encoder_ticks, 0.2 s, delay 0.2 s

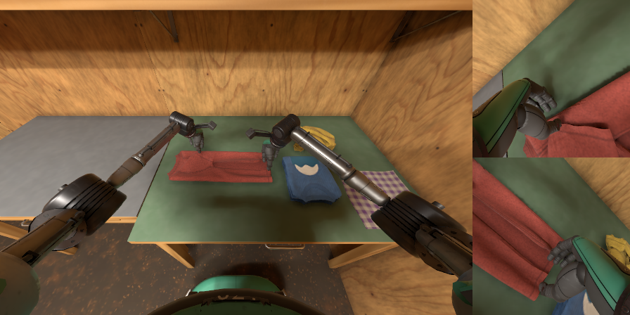R joints 48 29 -49 89 37 -83 38, 538 -128 859, -27 -1 -96, 96 4 -27, 44, tips 15 17 124, 21 76 126, 4 76 125, -13 76 122, -28 79 109. L joints 55 19 -45 58 31 -63 26, 656 171 831, -11 0 -99, -99 1 11, 21, tips 15 -28 124, 21 -65 125, 4 -65 125, -13 -65 122, -27 -67 109. Torso joints 295. Base. Head 0 43. Camera 115 0 1349, 68 0 -73, 0 -100 0
2596,2379,1488,3056,2467,1104,2484,44,15,17,124,21,76,126,4,76,125,-13,76,122,-28,79,109,2672,2263,1538,2704,2400,1332,2339,21,15,-28,124,21,-65,125,4,-65,125,-13,-65,122,-27,-67,109,295,0,0,2048,2047,2536

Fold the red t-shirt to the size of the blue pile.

2596,2386,1491,3065,2464,1113,2479,44,15,17,124,21,76,126,4,76,125,-12,76,122,-28,79,109,2674,2257,1538,2690,2390,1358,2340,21,15,-28,125,21,-65,126,4,-65,125,-13,-65,122,-27,-67,109,295,0,0,2048,2046,2537
